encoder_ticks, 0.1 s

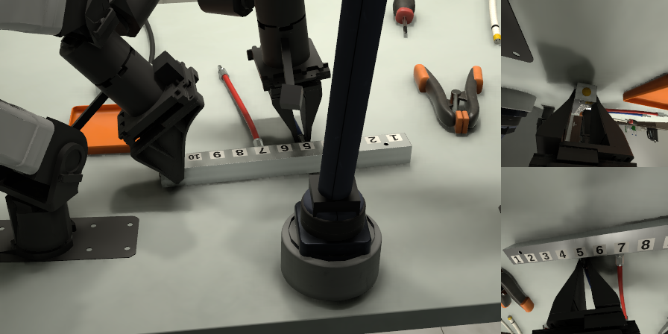R joints 60 30 89 66 95 54, 212 9 22, 3 -13 -99, -12 98 -13, 10. L joints 34 -45 160 38 61 -43, 163 165 17, 7 -62 -78, 99 12 0, 30. Camera -638 103 578, 82 -3 -58, -4 -100 -1
2736,2391,3066,2802,3128,2661,10,2430,1532,3868,2480,2747,1563,30

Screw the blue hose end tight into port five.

2769,2497,2921,2949,3199,2708,6,2430,1532,3868,2480,2747,1563,20
